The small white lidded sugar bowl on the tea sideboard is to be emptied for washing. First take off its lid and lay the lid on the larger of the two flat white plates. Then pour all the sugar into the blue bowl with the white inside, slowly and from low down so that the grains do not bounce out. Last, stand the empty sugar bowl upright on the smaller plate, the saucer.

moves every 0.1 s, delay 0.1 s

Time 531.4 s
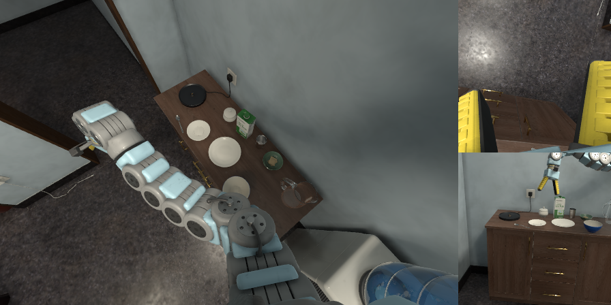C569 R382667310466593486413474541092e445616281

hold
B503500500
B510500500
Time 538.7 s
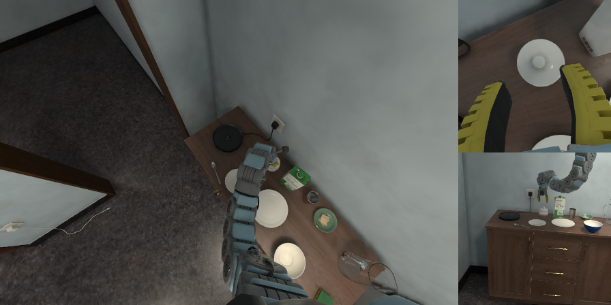C569 R558722327537590521548500412051e512670260

R513523503
R512526503
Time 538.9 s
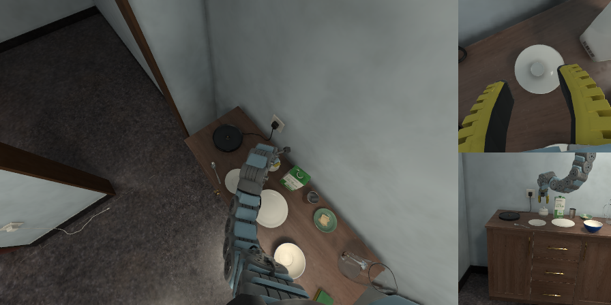C569 R560727327537591520548499412051e515671261

R510523504e506506504
R507520503
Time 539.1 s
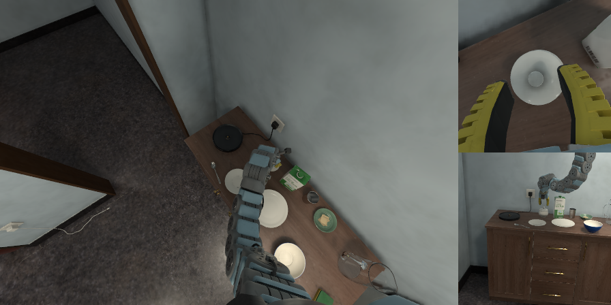C569 R563733328537591520548499412051e517672262

R505515503
R504510503
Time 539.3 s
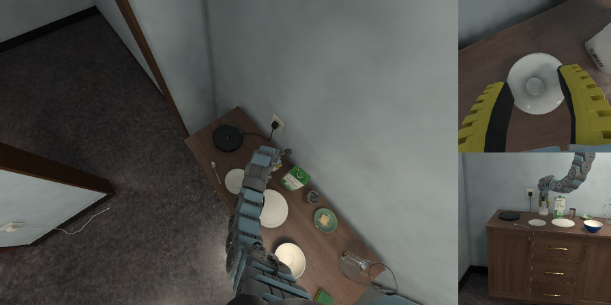C569 R564735329538591520548499412051e518673263

R502507501
R501503500
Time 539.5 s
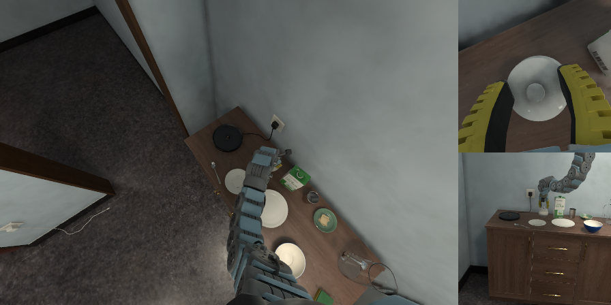C569 R565737329537591520548500412051e519674263

hold
hold
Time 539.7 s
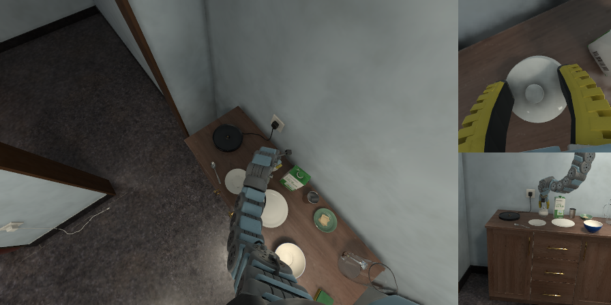C569 R565737329537591520548500412051e519674263

R500500500500501500460
R500500500500501500460
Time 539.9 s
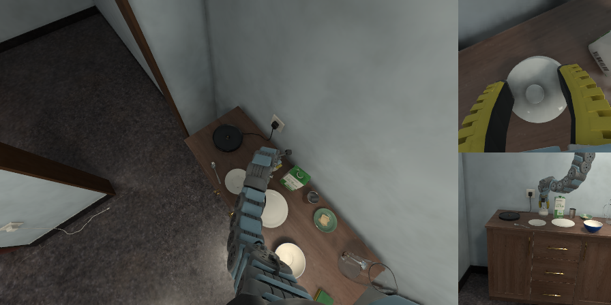C569 R565737329537591520548500412051e519674263

R500500501500500500460
R500500500
hold
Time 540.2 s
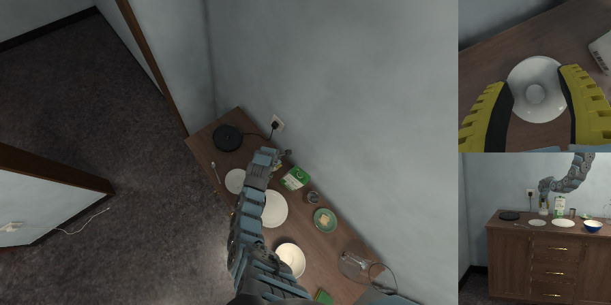C569 R565737329537591520548500412051e519674263

hold
R500500500500500500460
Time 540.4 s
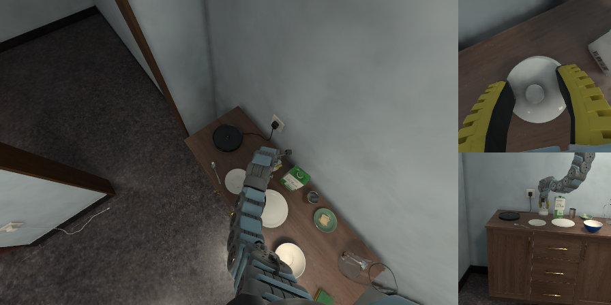C569 R565737329537591520548500412023e519674263

R500500500500500500467
hold
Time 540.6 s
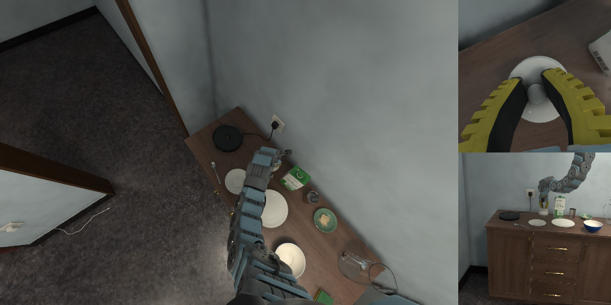C569 R565737329537591520548500412015e519674263

hold
hold
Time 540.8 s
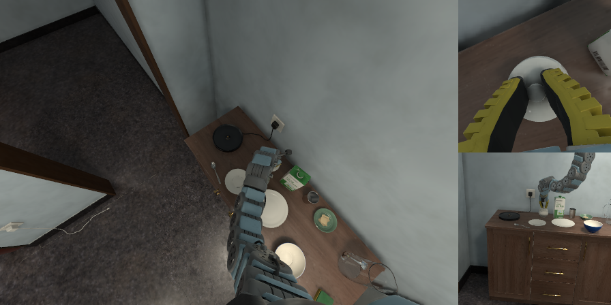C569 R565737329537591520548500412015e519674263

hold
R500498500
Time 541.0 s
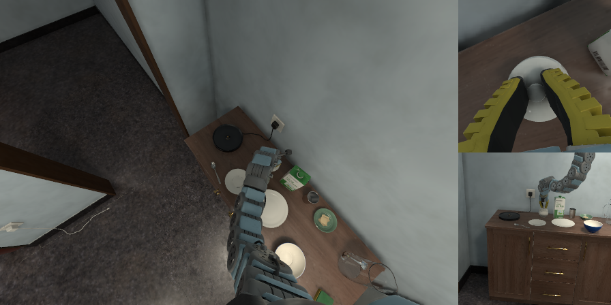C569 R565737329537591520548500412015e519674263

R500494500
R500488499
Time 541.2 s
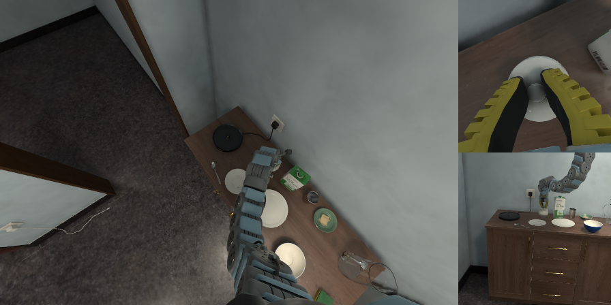C569 R565735329537591520548500412014e519673263

R498484497
R495484490
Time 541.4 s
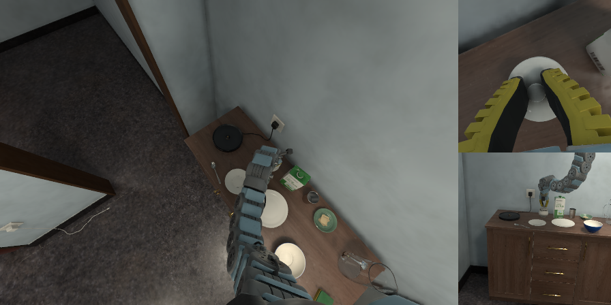C569 R564732329537591520548500412014e518673262

R491486482500500500500
R485494470499499500500e483502473
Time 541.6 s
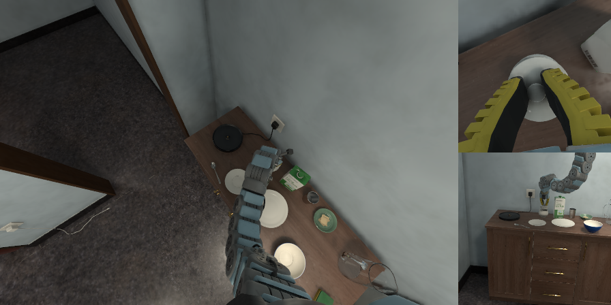C569 R561728323537591521548501412014e516672258

R482500461e479504464
R483505457e482505459
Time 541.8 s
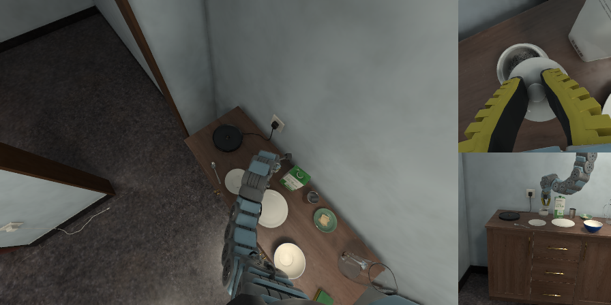C569 R557728314536591521549501413014e512673251

R488508456500499500500e486505457
R494511457
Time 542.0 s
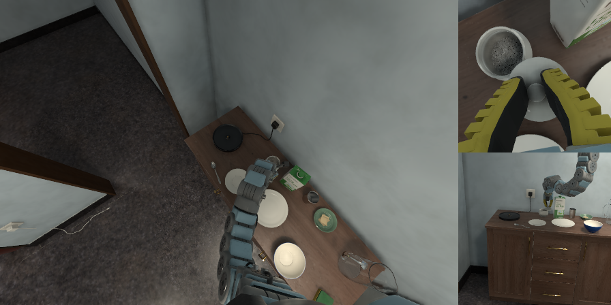C569 R555730307536591522550501413014e508674241

R499512457
R502514457499500499500
